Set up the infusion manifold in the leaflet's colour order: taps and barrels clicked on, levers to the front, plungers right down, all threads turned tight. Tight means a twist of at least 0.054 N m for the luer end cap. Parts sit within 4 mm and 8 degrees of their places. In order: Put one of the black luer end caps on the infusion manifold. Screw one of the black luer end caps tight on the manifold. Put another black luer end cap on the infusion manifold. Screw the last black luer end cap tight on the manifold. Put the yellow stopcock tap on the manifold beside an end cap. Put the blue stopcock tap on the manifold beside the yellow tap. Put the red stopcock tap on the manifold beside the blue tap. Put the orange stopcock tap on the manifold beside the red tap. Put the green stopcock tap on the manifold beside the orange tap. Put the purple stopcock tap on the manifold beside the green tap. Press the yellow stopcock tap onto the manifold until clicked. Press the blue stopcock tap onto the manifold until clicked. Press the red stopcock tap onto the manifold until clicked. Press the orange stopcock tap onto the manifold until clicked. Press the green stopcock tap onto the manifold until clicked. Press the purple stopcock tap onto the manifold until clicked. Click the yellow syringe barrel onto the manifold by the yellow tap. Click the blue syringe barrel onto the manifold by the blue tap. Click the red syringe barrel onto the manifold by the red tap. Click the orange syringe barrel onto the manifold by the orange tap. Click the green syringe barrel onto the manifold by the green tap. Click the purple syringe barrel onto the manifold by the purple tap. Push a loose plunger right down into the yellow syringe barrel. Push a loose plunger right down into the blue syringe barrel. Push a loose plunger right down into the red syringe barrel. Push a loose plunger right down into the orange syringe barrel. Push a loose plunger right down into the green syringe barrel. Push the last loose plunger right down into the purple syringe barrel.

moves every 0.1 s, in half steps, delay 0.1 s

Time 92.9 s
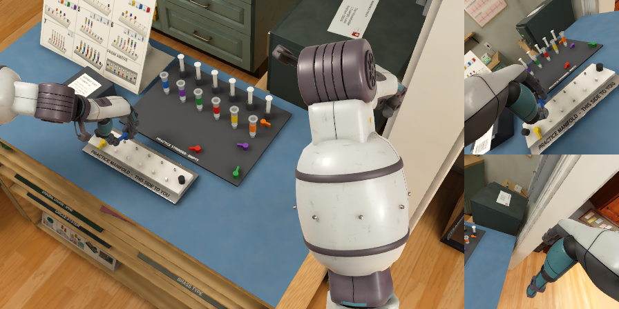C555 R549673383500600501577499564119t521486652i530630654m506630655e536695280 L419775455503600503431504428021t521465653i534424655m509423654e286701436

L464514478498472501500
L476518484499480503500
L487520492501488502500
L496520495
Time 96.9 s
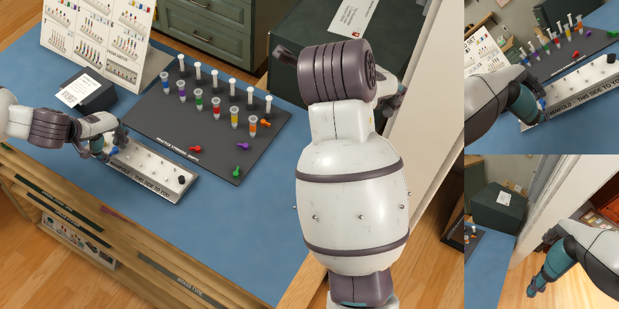C555 R549673383500600501577499564119t521486652i530630654m506630655e536695280 L412783451505600503448505415037t521471654i533414655m509413654e283703434

L535452504501520502500
L552460506501530502500
L566474509501536502500e540484527
L571484511500538500500e545480530
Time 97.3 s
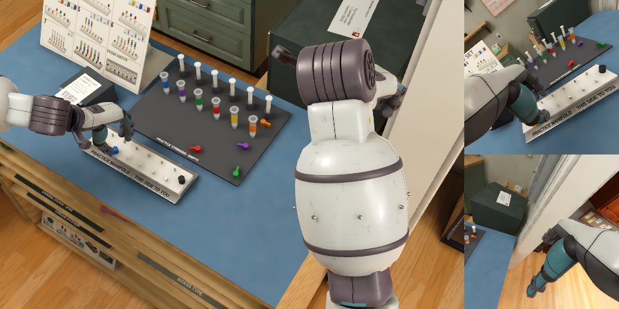C555 R549673383500600501577499564119t521486652i530630654m506630655e536695280 L419774451504600502437505422039t521472654i533413655m509412654e285702436

L573488511500540500500
L570494509500540500500
L570494509502540499500
L569500507502540499500
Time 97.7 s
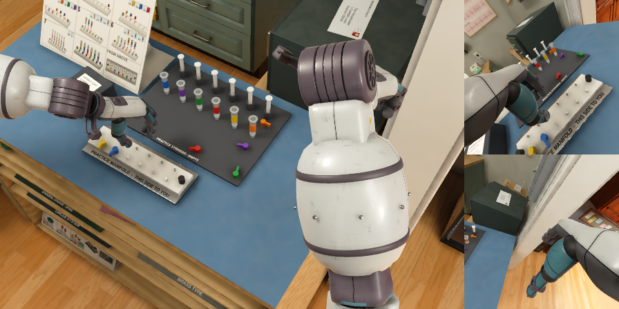C555 R549673383500600501577499564119t521486652i530630654m506630655e536695280 L433771453504600501418504442039t521472654i533413655m509412654e296698442

L570504509500540500500
L570506509500540500500e569480526
L570510509500540500500e573480525
L570512509500540500500e577484524
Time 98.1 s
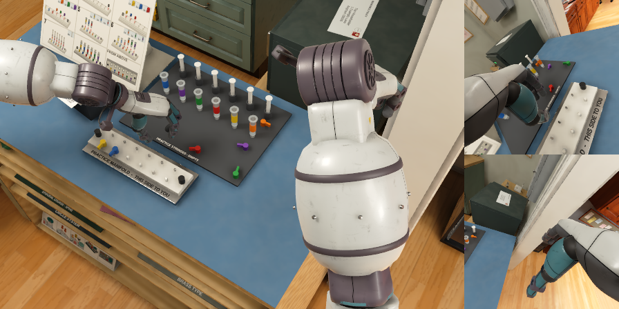C555 R549673383500600501577499564119t521486652i530630654m506630655e536695280 L447772455503600501405503468039t521472654i533413655m509412654e308695448

L568518510500538500500e576492522
L564522509499536498500e573500519
L550528505499530498500e561504514
L533530504502520499500
